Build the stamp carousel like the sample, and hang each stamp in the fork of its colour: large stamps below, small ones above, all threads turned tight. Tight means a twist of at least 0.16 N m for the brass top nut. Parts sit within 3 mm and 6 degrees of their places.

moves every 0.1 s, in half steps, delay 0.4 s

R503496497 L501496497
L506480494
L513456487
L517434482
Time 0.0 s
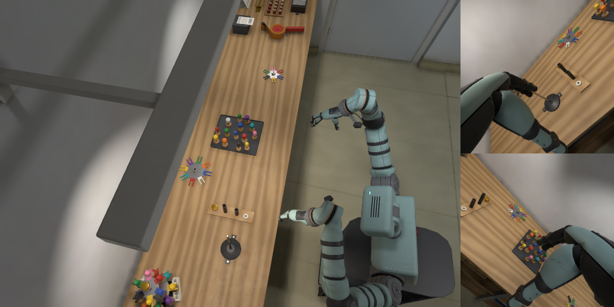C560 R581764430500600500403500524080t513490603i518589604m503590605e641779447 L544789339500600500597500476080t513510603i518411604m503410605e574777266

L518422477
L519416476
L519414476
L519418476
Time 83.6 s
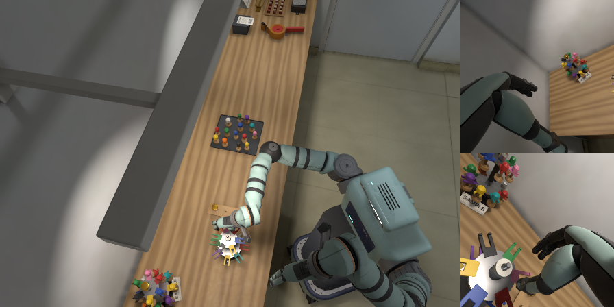C560 R475809339497600500400497509043t513511605i517567605m503567605e525771406 L527715280500600500595500530080t513510603i518411604m503410605e597721261

R483548550500462500500
R483550550500462500500
R483552550500462500500
R484554548500464500500
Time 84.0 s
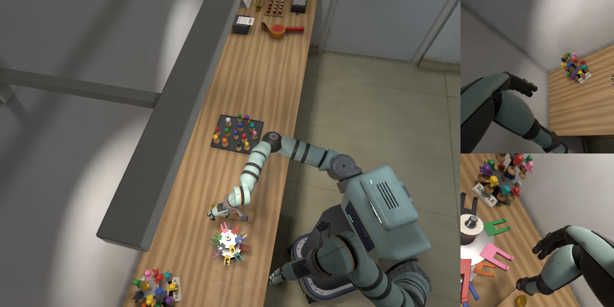C560 R469819354499600500402499482043t513511605i517567605m503567605e529779422 L526715281500600500595500530080t513510603i518411604m503410605e597721261

R485558543500464500500
R485562543502462499500
R485564543502462499500
R486568541500462500500
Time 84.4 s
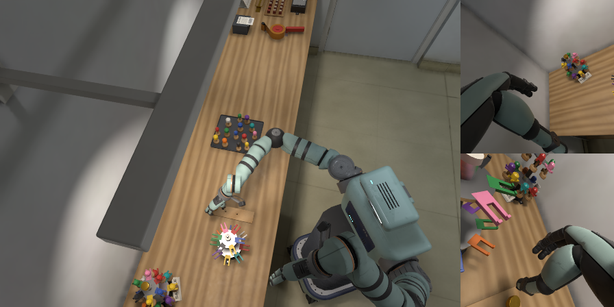C560 R464832367499600500413499451043t513511605i517567605m503567605e534789434 L526715281500600500595500530080t513510603i518411604m503410605e597721261

R488568540500466500500
R490560533503472501500
R493546523503480501500
R499524511500490500500
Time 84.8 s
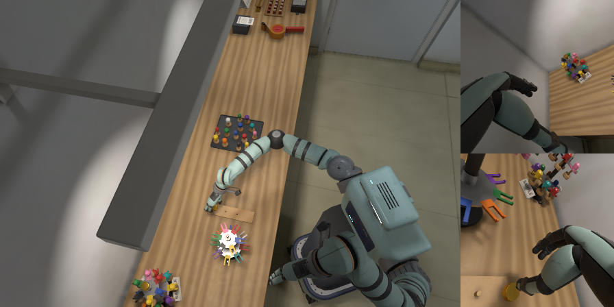C560 R461846375500600500427500431043t513511605i517567605m503567605e536795435 L526715280500600500595500530080t513510603i518411604m503410605e597721261

R503504501
hold
hold
hold
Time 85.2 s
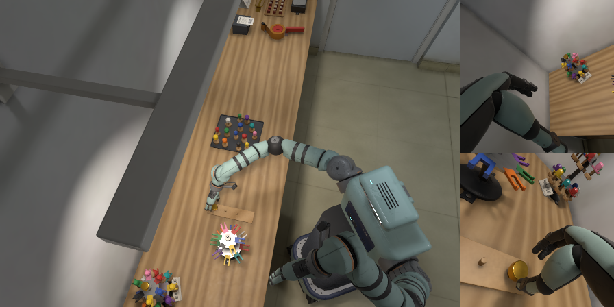C560 R458858382501600500441500419043t513511605i517567605m503567605e536804433 L526715281500600500595500530080t513510603i518411604m503410605e597721261

hold
R502494499
hold
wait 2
R503512497503498501500
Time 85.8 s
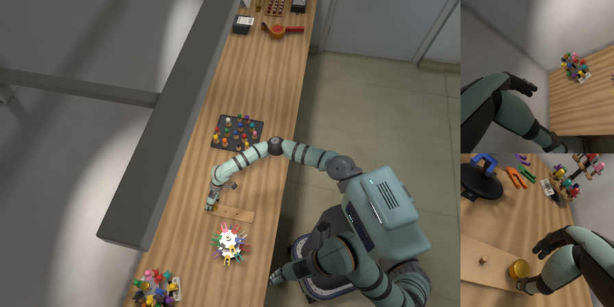C560 R458859382500600500442500419043t513511605i517567605m503567605e536805433 L526715281500600500595500530080t513510603i518411604m503410605e597721261

R501530496
R501534496
R502528499
R504514499
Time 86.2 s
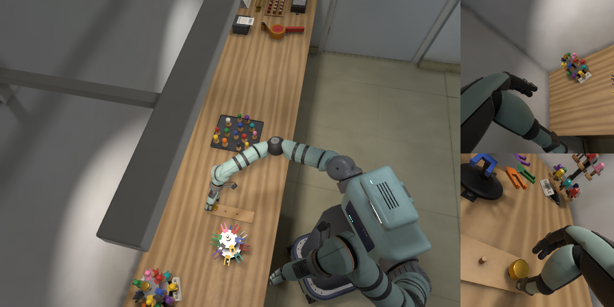C560 R458859382500600500442500419043t513511605i517567605m503567605e536805433 L526715281500600500595500530080t513510603i518411604m503410605e597721261

R504502499
hold
hold
Rt500505500i500498500m500497500
